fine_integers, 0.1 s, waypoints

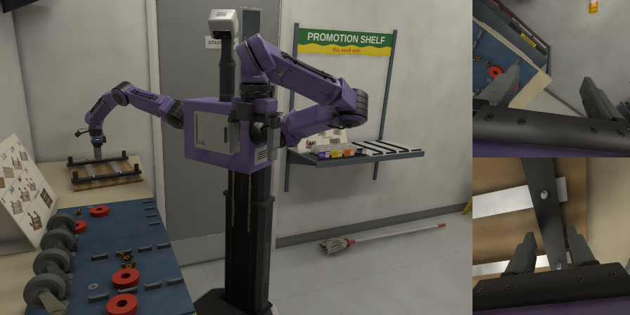R 142 -815 55, 0 0 -100, -38 -92 0, 48. L 437 392 358, 0 0 -100, 0 100 0, 94. Base. Camera 1041 805 550, -76 -58 -27, -61 79 2
14243,-81507,5539,30817,-6105,48,4774,43691,39159,35771,-1,31415,11,9400,0,0,0

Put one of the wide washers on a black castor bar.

15071,-79673,7674,30822,-6128,-8,4774,43654,39173,35805,6,31411,7,9400,7,1,-11
